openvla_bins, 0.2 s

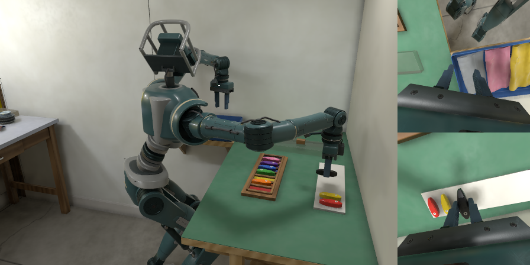R 464 143 1198, 2 93 36, 36 -34 87, 22. L 114 -133 1637, 2 94 35, -76 -21 62, 45. Base. Camera 658, -3 -93 -36

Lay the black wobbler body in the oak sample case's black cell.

113 116 154 128 128 128 44 128 128 128 128 128 128 105 128 128 128
